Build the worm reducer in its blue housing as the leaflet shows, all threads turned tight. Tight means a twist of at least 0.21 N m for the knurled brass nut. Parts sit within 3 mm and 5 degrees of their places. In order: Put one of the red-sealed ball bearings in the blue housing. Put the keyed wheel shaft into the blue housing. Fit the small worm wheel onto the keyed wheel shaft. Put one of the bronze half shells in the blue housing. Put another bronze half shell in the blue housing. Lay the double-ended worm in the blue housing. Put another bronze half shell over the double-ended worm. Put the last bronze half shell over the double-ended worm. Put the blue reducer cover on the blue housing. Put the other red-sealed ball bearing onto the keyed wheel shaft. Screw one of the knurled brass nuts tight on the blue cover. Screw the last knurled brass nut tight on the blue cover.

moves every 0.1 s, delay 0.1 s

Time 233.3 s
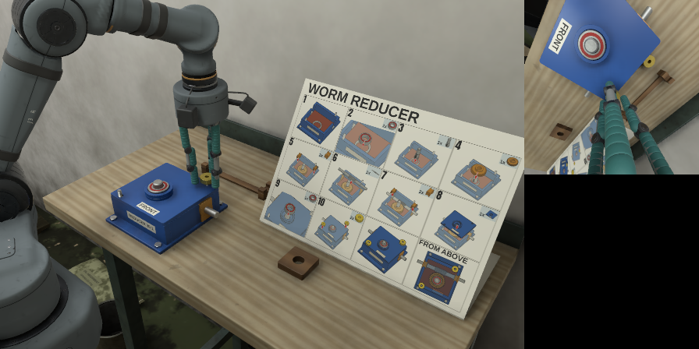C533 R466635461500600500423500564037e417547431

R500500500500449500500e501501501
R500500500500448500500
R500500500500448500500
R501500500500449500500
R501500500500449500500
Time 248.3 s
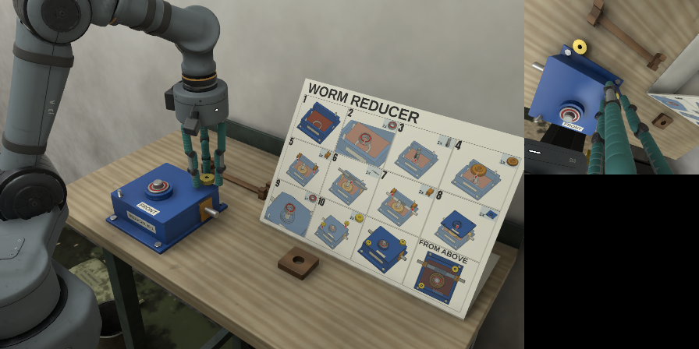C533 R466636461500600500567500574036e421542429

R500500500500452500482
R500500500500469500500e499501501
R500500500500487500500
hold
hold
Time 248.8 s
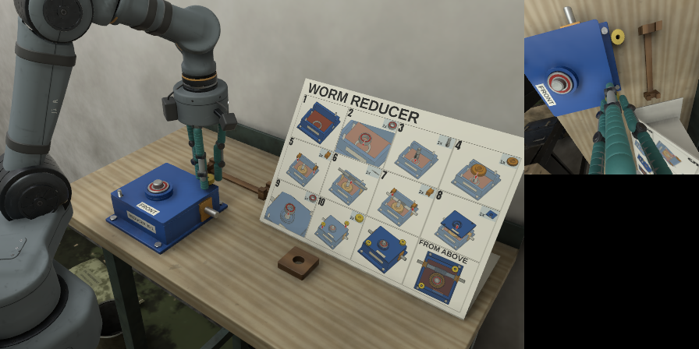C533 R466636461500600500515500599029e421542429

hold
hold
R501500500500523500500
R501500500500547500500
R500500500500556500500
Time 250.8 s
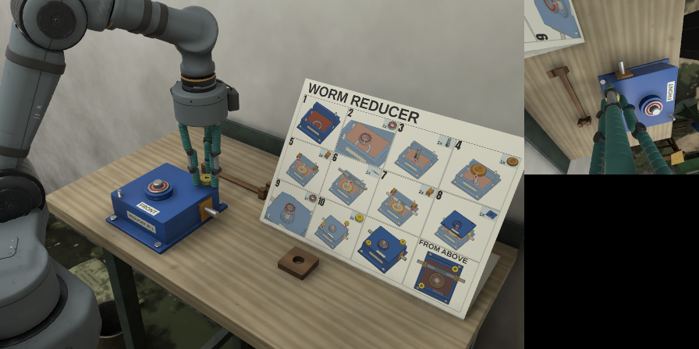C533 R466636461500600500462500407028e418546431

R501500500500555501500
R501500500500555500500
R501500500500556500500e498505500
R501500500499556500500
R501500500499556500500
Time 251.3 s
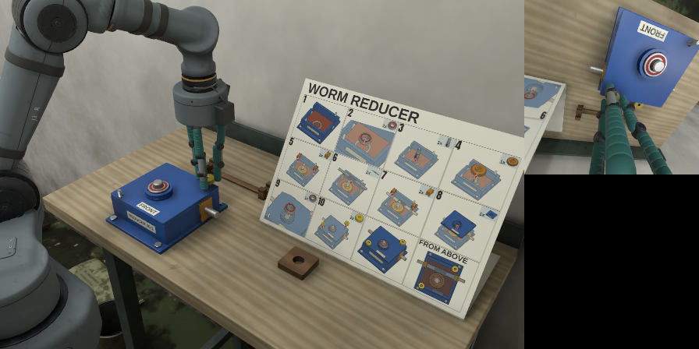C533 R466636461500600500401500486028e418548431

R501500500499556500500
R501500500499555500500
R501500500499551500510
R501500500499534500508
R501500500499510500500
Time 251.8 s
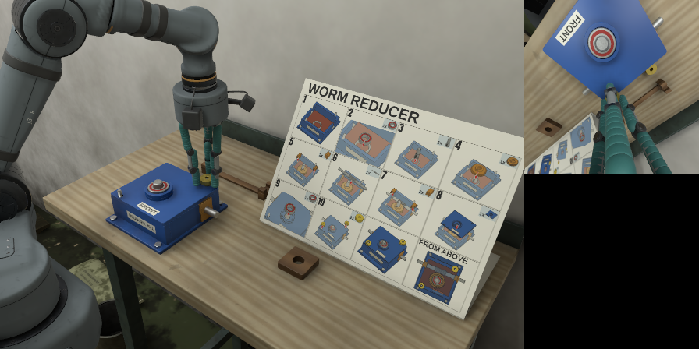C533 R466636461500600500433500574030e418548431

R499500500500481500500
R499500500500459500500
R499500500500449500500
R500500500500448500500
R500500500500448500500e500501500
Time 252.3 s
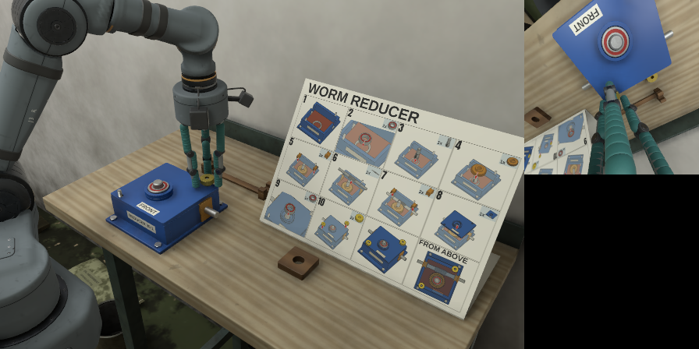C533 R466636461500600500404500528037e418547431

R500500500500448500500
R499500500500448500500
R500500500500448500500
R500500500500447501500
R500500500500448501500
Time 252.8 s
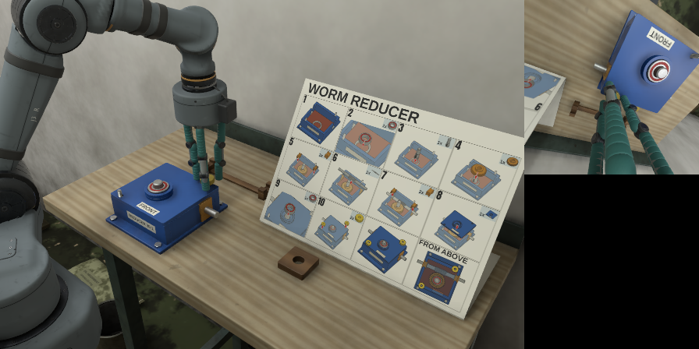C533 R466636461500600500423500436037e418546431

R501500500500448500500
R500500500500448500500
R500500500501448500500
R500500500501447500500
R500500500500447500500e500501501
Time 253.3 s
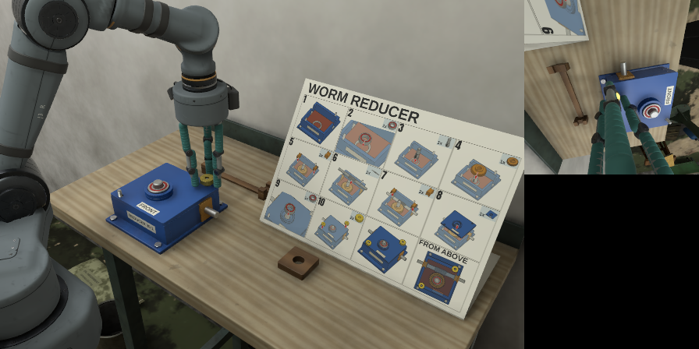C533 R466636461500600500511500401037e419545430

R500500500500448500500
R499500500500448500500
R501500500500448500500
R500501500500448500500
R500500500500448500500
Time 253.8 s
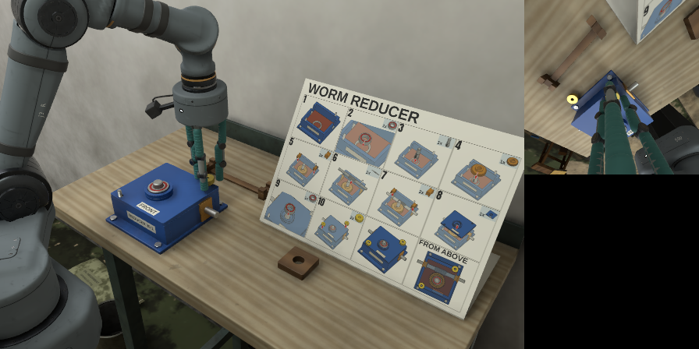C533 R467636461500600500589500454037e419544430

R500500500500448500500
R500500500500448500500
R500500500500448500500
R500500500500447500500
R500500500500447500500
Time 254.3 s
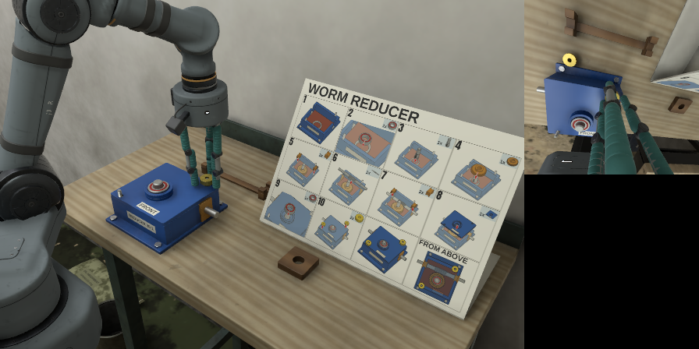C533 R466636461500600501588500548037e420543430

R500500500500451500482e500501501
R500500500500469500500
R499500500500487500500
hold
hold
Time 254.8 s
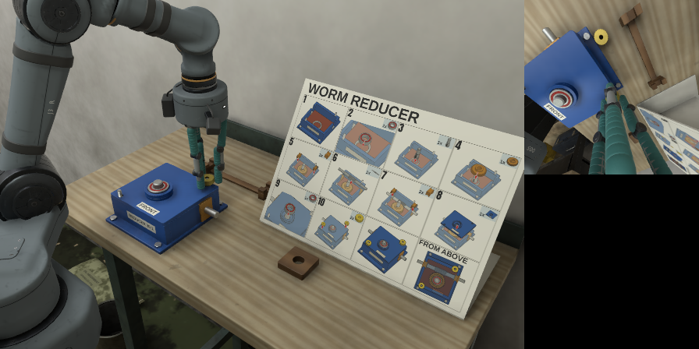C533 R466636461500600500546500589029e420543430

hold
hold
R501500500499522500500
R501500500499543500500
R501500500500551500500
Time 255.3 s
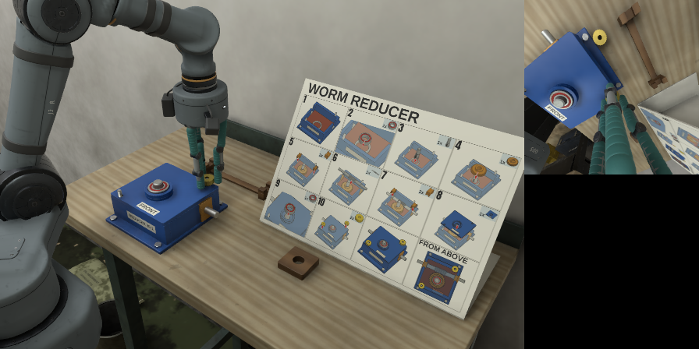C533 R466636461500600500564500577028e420543430

R501500500500551500500
R501500500499551500500
R501500500499551500500
R501500500500551500500
R501500500500551500500
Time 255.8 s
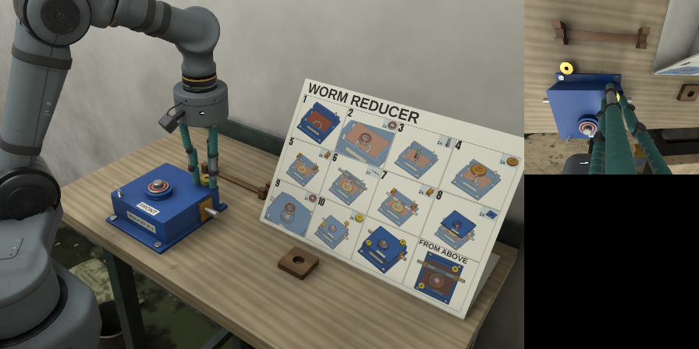C533 R466636461500600500600500492028e420544430

R501500500500551500500
R500500500500551500500
R500500500499551500500
R500500500499551500500
R501500500500551500500
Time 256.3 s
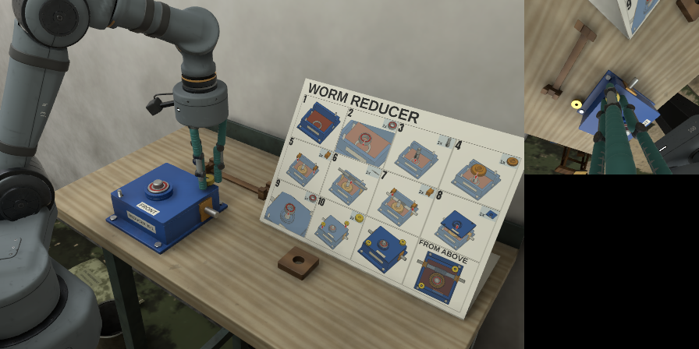C533 R466636461500600500550500414028e419545431

R501500500500551500500e498505501
R501500500500551500500
R500500500500551500500
R500500500500551500500
R501500500499551500500
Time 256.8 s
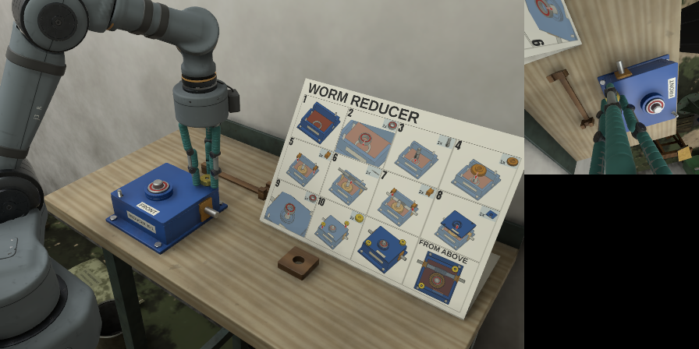C533 R466636461500600500458500409028e418546431

R501500500499552500500
R501500500500551500500
R501500500500551500500
R501500500500551500500
R501500500500551500500
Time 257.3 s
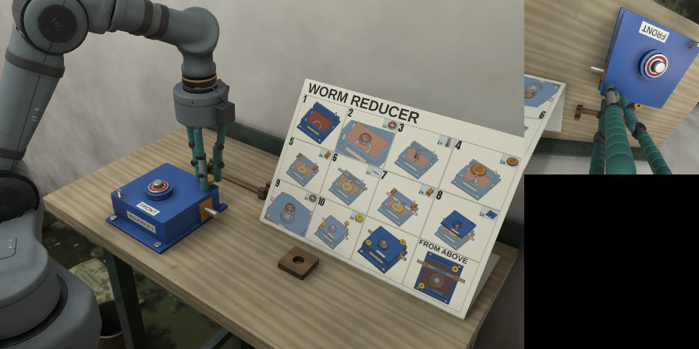C533 R466636461500600500402500482028e418547431

R501500500499548500500
R501500500499531500500e499505501
R501500500500513499500
hold
hold
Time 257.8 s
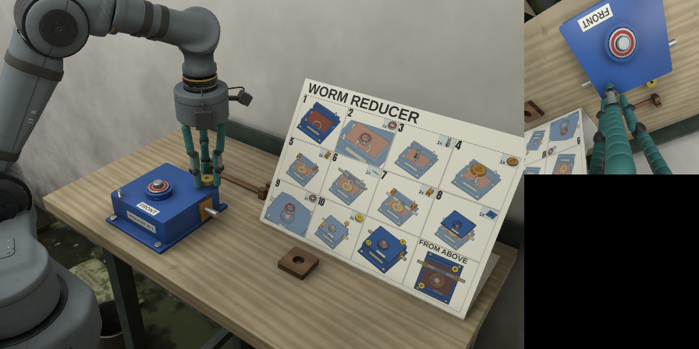C533 R466636461500600500407500537028e418548431

hold
hold
R501500500500521500500
R501500500500540500500
R501500500500531500500
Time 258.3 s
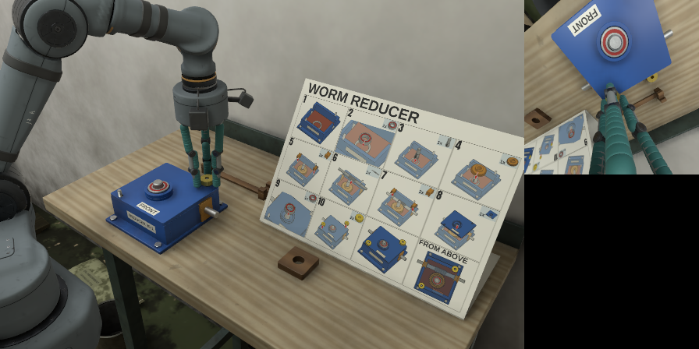C533 R466636461500600500425500566029e418549431

R501500500500512500500
hold
hold
R501500500500511499500
R501500500500520499500
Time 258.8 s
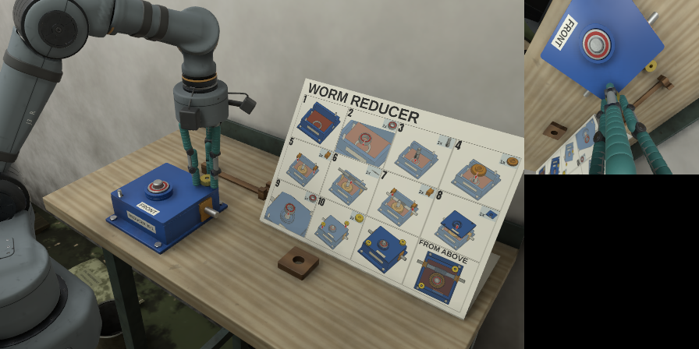C533 R466636461500600500432500573028e418549431

R501500500500516500500
R501500500500507500500
hold
hold
R501500500500501500510
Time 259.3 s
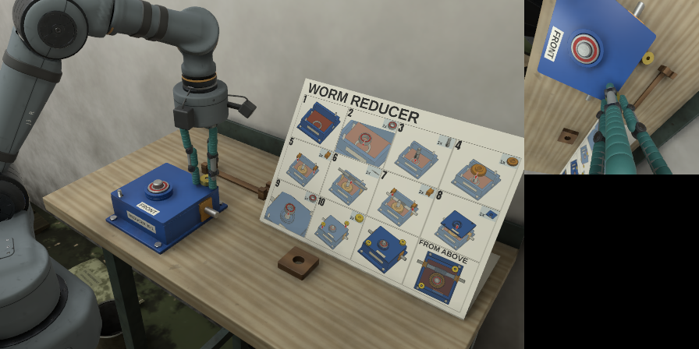C533 R466636461500600500443500582028e418549431

hold
hold
hold
R499498501
R499491501500499500500
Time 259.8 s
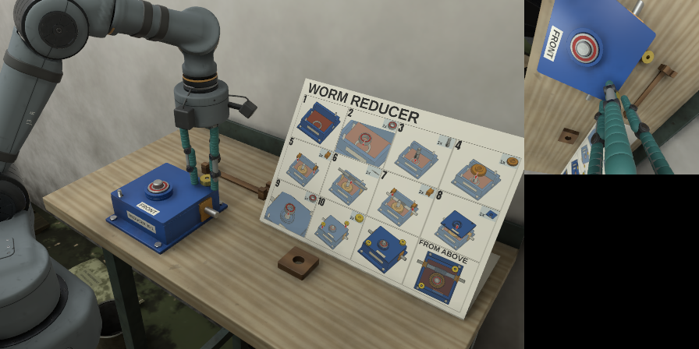C533 R466636461500600500444500583039e418549431

R499484501500498500500
R497485505500492500500
R495492510500486500540
R492498517500478500540
R490501521500471500540
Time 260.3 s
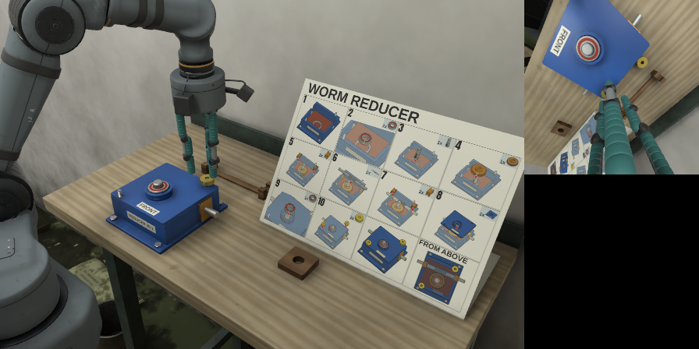C533 R464631465500600500428500569045e416548432

R488502525500466500540
R487503527500463500537
R487503528501462500500
R487503528501462500500
R486503528501461500500
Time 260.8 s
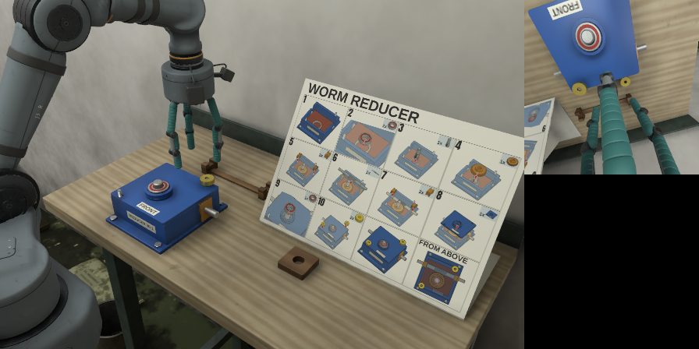C533 R458632480500600500400500507089e416549440

R486503528501461500500
R487503527500462500500e498507515
R487503527500463500500e499509517
R487505524501467501500
R490507520501472501500
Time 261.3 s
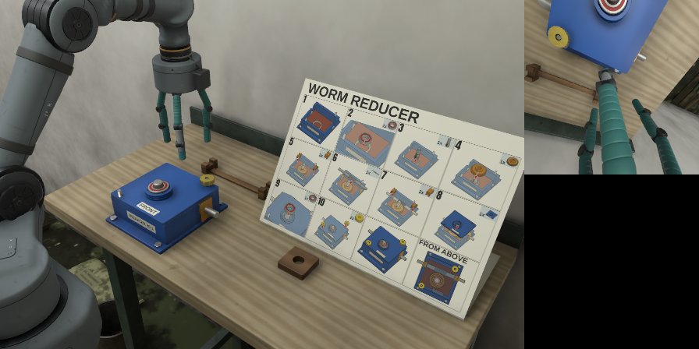C533 R450634495500600499419499441090e415553448

R494514513501481500500
R497520508501489500500
R498523504
R500521501
R500513500
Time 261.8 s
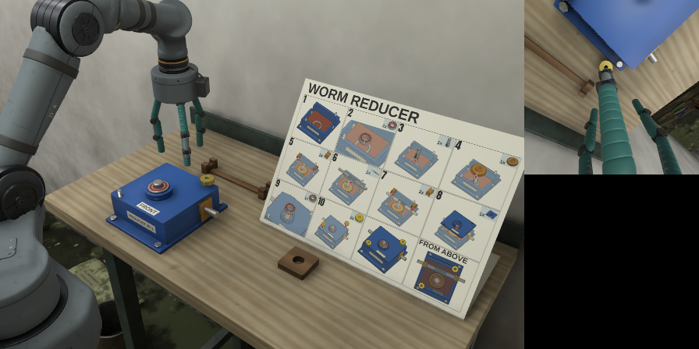C533 R449644499499600500433500426090e416556452

hold
hold
hold
R500506499
R499512499500499499500
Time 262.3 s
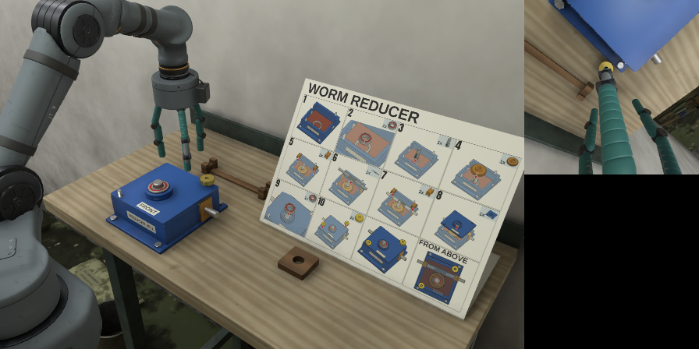C533 R448646499500600500432500426090e416557452

R499513500
R499511500
R500506500
hold
R500502506
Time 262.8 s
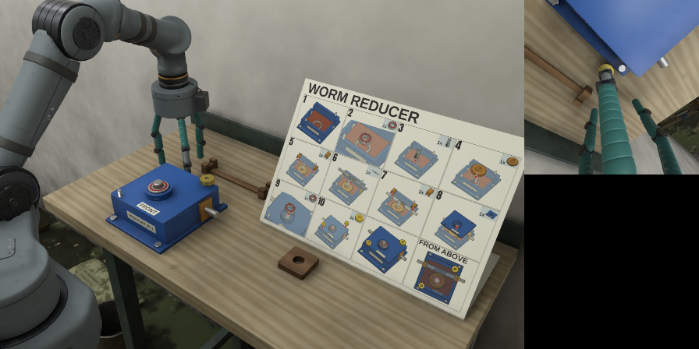C533 R448650498501600500433500426090e415558453

R499502512
R498502515
R498502516
R498502515
R499500514501500501500
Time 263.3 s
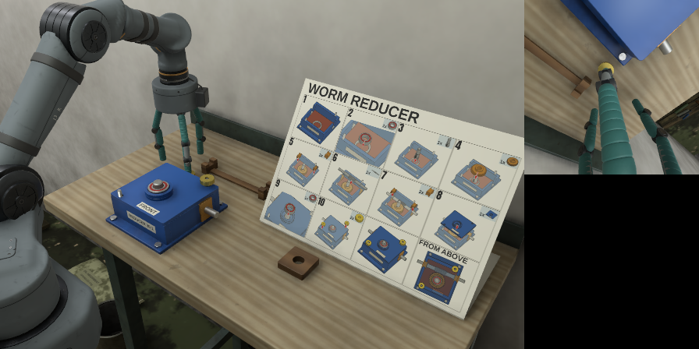C533 R447650505501600499433500426091e417561458

R499492509
R500482504
R500476501
R500478500
R500488500
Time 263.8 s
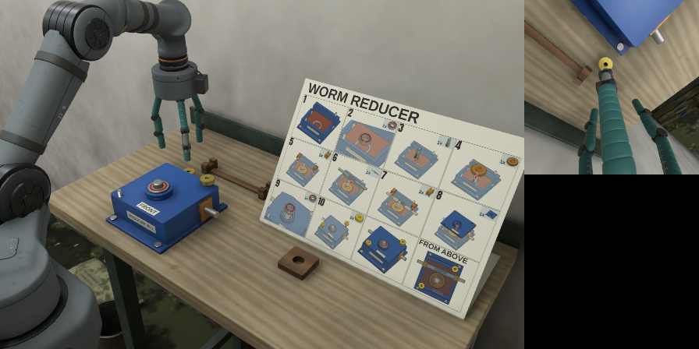C533 R447642507500600500433500426090e417559457

hold
hold
R501495498501495499500
R501491496502490499460
R500491494504482498460
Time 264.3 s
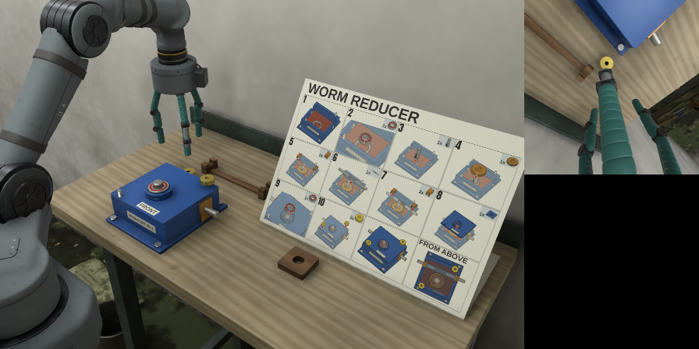C533 R447639507501600501439502421089e417557456

R500495492505473497460
R500496489505467495464
R501496488506464494500
R501496488506463493500
R501497488505463492500e486489478
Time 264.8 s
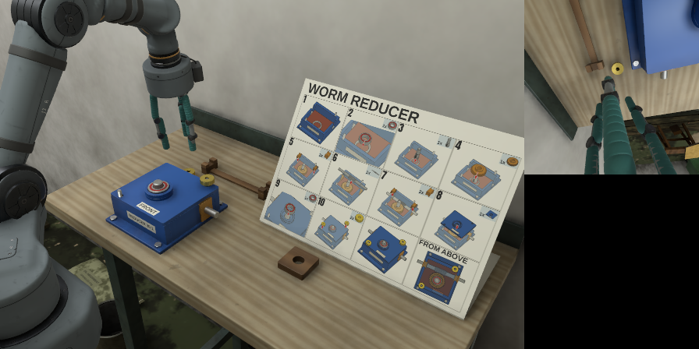C533 R448636501506599515495515401049e411548444

R501497488504463490500
R500496488504463489500
R501496487503463488500
R501497488503463487500
R500497488503464486500
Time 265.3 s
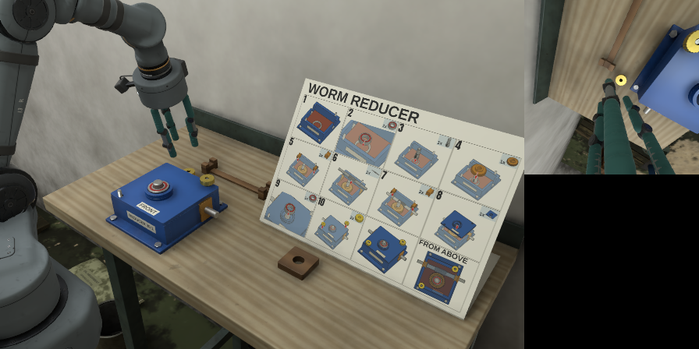C533 R448634495512595528563515424048e403543432

R501496488502465485500
R501496488501465484500
R501497488501465484500
R501497488501468484500
R501497490501472485500
